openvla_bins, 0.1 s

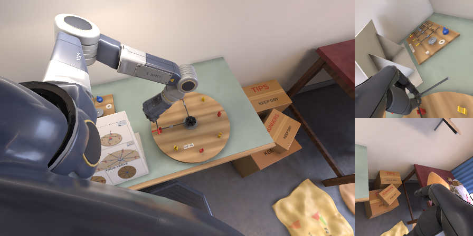R 503 62 253, 0 47 88, 43 -80 43, 96, tips 15 -12 123, 21 106 124, 4 106 125, -13 107 122, -28 104 102. L -93 -10 699, -4 48 88, 96 -23 17, 0, tips 16 -37 125, 17 -54 126, 6 -45 65, -10 -42 58, -22 -41 53. Base. Head 25 62. Camera 1505, 0 -47 -88

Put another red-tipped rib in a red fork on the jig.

128 128 128 128 128 128 255 128 128 128 128 128 128 128 128 128 128 128 128 128 128 128 148 136 124 128 127 129 0 128 128 128 128 128 128 128 128 128 128 128 128 128 128 128 128 128 128 128 128
